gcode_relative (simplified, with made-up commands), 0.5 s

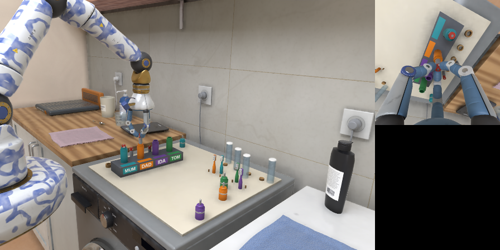R 523 76 139, -2 0 -100, 15 99 0, 8, tips 0 -12 146, 12 6 146, -10 5 146. Base. Camera -28 -754 441, 66 70 -26, 73 -68 3

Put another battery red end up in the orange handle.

G91 G1 X-0.3 Y-0.1 Z-12.0 A0.0 B0.0 C0.0 S0.0
